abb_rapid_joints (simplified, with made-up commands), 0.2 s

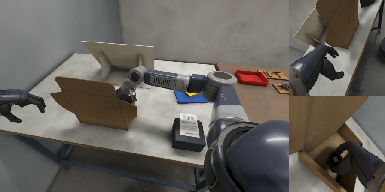R joints 40 81 -93 81 101 -53 -33, 537 -93 815, 0 0 -100, 38 92 0, 45, tips 15 15 124, 24 76 125, 7 75 125, -10 42 56, -22 42 51. L joints 45 80 -62 64 99 -89 -54, 567 235 934, 0 0 -100, -30 95 0, 61, tips 15 -9 124, 24 -84 125, 6 -84 125, -10 -40 66, -21 -39 59. Torso joints 469. Base. Head -26 45. Camera 107 -35 1333, 63 -31 -71, -44 -90 0
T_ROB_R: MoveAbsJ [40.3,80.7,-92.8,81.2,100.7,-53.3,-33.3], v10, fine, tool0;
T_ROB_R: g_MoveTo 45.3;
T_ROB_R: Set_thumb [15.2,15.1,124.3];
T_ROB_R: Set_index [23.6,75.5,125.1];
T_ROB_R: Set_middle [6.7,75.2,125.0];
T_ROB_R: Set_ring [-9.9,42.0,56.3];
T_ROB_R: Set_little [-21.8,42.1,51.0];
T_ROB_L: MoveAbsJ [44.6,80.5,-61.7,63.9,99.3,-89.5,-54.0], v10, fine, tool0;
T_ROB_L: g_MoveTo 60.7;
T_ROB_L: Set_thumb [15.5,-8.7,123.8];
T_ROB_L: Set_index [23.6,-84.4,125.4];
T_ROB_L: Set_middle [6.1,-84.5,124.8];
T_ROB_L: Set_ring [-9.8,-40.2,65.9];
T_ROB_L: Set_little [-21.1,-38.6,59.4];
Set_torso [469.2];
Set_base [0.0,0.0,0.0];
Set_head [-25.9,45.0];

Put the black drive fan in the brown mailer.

T_ROB_R: MoveAbsJ [40.4,78.8,-93.7,80.6,99.3,-52.2,-34.1], v100, fine, tool0;
T_ROB_R: g_MoveTo 30.7;
T_ROB_R: Set_thumb [15.9,29.0,122.5];
T_ROB_R: Set_index [23.4,68.5,124.1];
T_ROB_R: Set_middle [6.4,67.6,123.0];
T_ROB_R: Set_ring [-10.1,42.2,56.2];
T_ROB_R: Set_little [-21.3,41.7,51.2];
T_ROB_L: Set_thumb [15.6,-8.8,123.8];
T_ROB_L: Set_index [23.8,-84.6,124.8];
T_ROB_L: Set_middle [6.0,-84.7,124.8];
T_ROB_L: Set_ring [-9.8,-40.2,66.0];
T_ROB_L: Set_little [-21.1,-38.8,58.7];
Set_base [0.1,-0.1,0.0];
